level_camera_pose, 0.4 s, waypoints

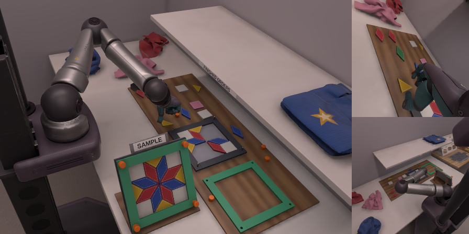R 9 802 961, 0 100 0, 44 0 90, 23, tips 16 20 107, 16 73 107, 6 43 74, -10 41 66, -21 39 60. Base. Camera 851, 4 64 77, 100 -7 0
R502700490500600500544500590023t500500500i500500500m500500500r500500500l500500500 B500500500

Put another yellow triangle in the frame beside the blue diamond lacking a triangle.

R502710490500600500542500591023t500500499
